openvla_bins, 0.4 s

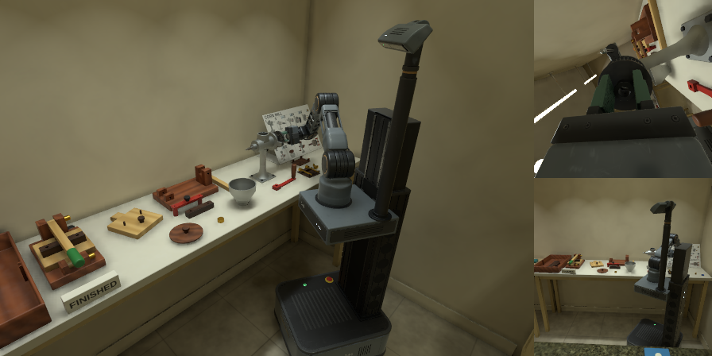R 70 -216 1695, -91 25 -32, 17 95 27, 31. Base. Camera 745, 2 -90 -44

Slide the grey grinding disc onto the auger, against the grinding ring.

124 129 125 128 125 128 0 128 128 128
